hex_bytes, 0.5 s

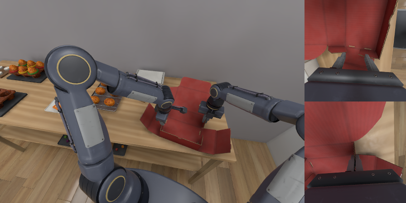R 295 603 391, -1 100 -3, 92 0 -38, 2. L 67 574 389, 10 97 22, -37 24 -90, 59. Base. Camera 1527, 0 75 66, 100 0 0

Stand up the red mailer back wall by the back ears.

6E48107EF7FCC77804FF9800800800800800800748800800800
